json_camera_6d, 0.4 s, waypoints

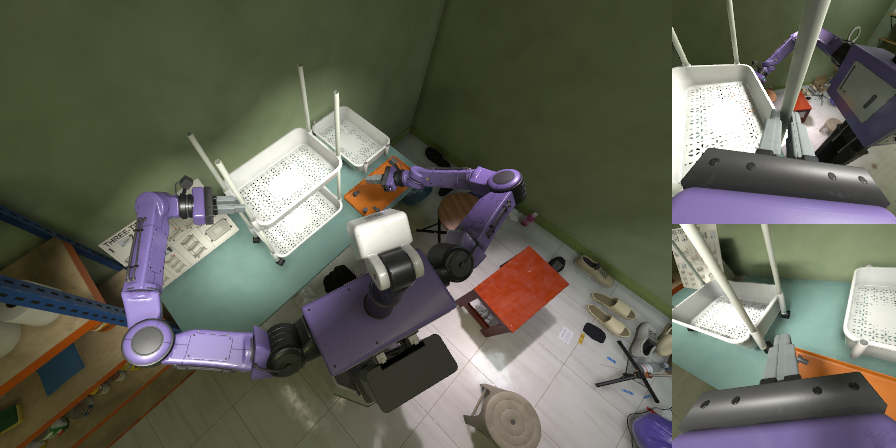R 140 -187 1269, -84 -4 54, 31 -86 41, 0. L -273 -55 858, 92 -5 38, 23 87 -43, 13. Base. Camera 1259, -2 -44 -90
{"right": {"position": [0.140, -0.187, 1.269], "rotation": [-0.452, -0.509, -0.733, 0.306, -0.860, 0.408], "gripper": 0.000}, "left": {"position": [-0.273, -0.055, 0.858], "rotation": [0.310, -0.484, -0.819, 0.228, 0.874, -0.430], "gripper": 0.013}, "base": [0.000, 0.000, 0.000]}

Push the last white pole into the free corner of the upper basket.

{"right": {"position": [0.140, -0.187, 1.270], "rotation": [-0.452, -0.509, -0.733, 0.306, -0.860, 0.409], "gripper": 0.000}, "left": {"position": [-0.272, -0.051, 0.870], "rotation": [0.310, -0.484, -0.818, 0.229, 0.873, -0.430], "gripper": 0.000}, "base": [0.000, 0.000, 0.000]}
